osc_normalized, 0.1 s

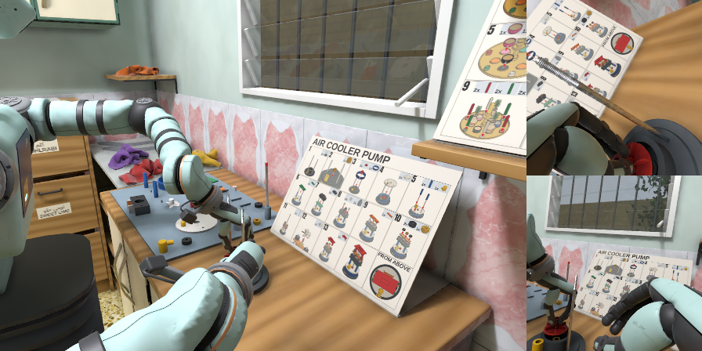R 380 -344 163, 13 74 -66, 90 19 39, 12, tips 13 27 104, 18 52 106, 4 52 105. L 461 -166 80, 1 5 -100, -97 25 0, 5, tips 13 -28 104, 17 -42 104, 4 -49 105. Base. Camera 203 -765 464, 45 83 -32, 88 -48 -1

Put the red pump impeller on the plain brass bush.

[0.000, 0.000, 0.000, 0.000, 0.000, 0.000, 0.70, 0.000, 0.000, 0.000, 0.000, 0.000, 0.000, 0.000, 0.000, 0.000, 0.005, -0.002, -0.006, 0.000, 0.000, 0.000, 1.00, 0.000, 0.000, 0.000, 0.000, 0.000, 0.000, 0.000, 0.000, 0.000, 0.000, 0.000, 0.000]
